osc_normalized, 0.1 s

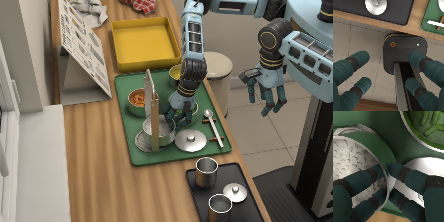R 527 -97 66, 28 -3 -96, -95 13 -28, 0, tips 18 -7 130, 19 6 130, -19 6 130, -19 -7 130. L 376 166 304, 0 0 -100, 0 -100 0, 43, tips 19 30 131, 19 -30 131, -19 -30 131, -19 30 131. Base. Camera 1036 994 1151, -31 -70 -65, -91 40 0

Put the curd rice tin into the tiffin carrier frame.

[0.020, -0.002, -0.021, 0.000, -0.006, 0.000, 1.00, 0.000, 0.000, 0.000, 0.000, 0.000, 0.000, 0.000, 0.000, 0.000, 0.000, 0.000, 0.000, 0.000, 0.000, 0.000, 0.000, 0.000, 0.000, 0.22, 0.000, 0.000, 0.000, 0.000, 0.000, 0.000, 0.000, 0.000, 0.000, 0.000, 0.000, 0.000, 0.000, 0.000, 0.000]
